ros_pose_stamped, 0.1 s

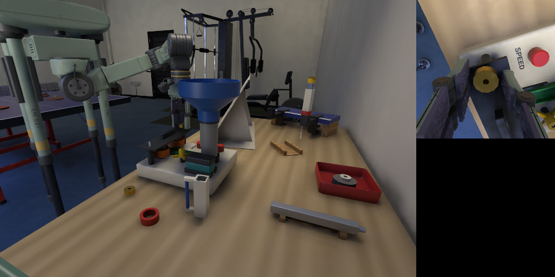R 637 196 123, 0 0 -100, 100 2 -1, 36. Base. Camera 1183 -251 313, -65 68 -34, 73 69 0
pose: {position: {x: 0.6369, y: 0.1955, z: 0.1233}, orientation: {x: -0.699, y: -0.715, z: 0.003, w: 0.001}}
gripper: {position: 0.0363}
base: {forward: 0.0000, left: 0.0000, turn_left: 0.000}

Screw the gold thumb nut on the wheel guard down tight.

pose: {position: {x: 0.6370, y: 0.1960, z: 0.1234}, orientation: {x: -0.558, y: -0.830, z: 0.003, w: 0.000}}
gripper: {position: 0.0163}
base: {forward: -0.0001, left: 0.0000, turn_left: 0.000}
